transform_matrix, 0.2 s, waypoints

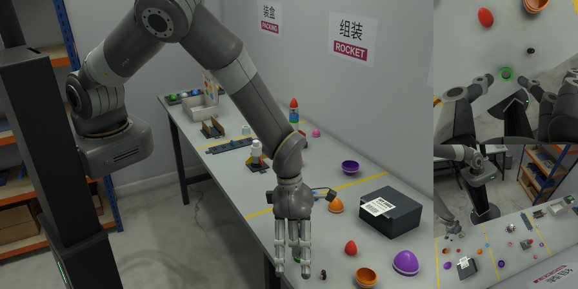R 342 -434 58, 7 -12 -99, -84 -54 1, 50, tips 0 -38 176, 30 122 159, 0 35 178, -30 122 159. Camera -237 -929 742, 51 73 -46, 78 -61 -10
matrix: 0.541 -0.838 0.065 0.342 -0.829 -0.545 -0.123 -0.434 0.138 0.012 -0.990 0.058; gripper: 0.050; thumb: 0.000 -0.038 0.176; index: 0.030 0.122 0.159; middle: 0.000 0.035 0.178; ring: -0.030 0.122 0.159

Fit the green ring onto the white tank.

matrix: 0.541 -0.838 0.065 0.341 -0.829 -0.545 -0.123 -0.433 0.139 0.013 -0.990 0.044; gripper: 0.049; index: 0.030 0.126 0.155; middle: 0.000 0.036 0.178; ring: -0.030 0.126 0.156
